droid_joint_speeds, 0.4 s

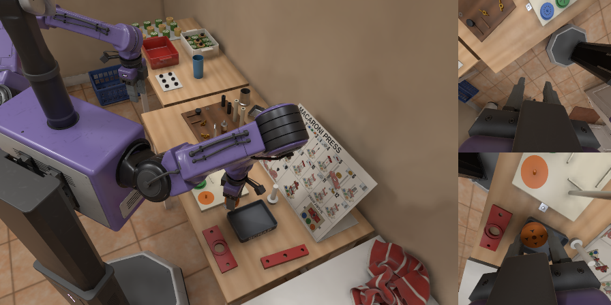R joints 151 48 -13 138 -88 -37 -25, 305 -335 888, 1 -1 -100, 100 6 1, 50. L joints 128 38 66 118 -35 -94 18, 400 100 1108, 0 0 -100, -99 -15 0, 40. Torso joints 815. Base. Camera -288 -566 1825, 62 27 -74, 45 -89 5

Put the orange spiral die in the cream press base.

[-0.92, -0.41, 0.89, -0.16, -0.38, -0.04, 1.77, 0.58, 0.00, 0.00, 0.00, 0.01, -0.01, 0.00, 0.01, 0.58, 0.002, 0.000, 0.000, 0.000]
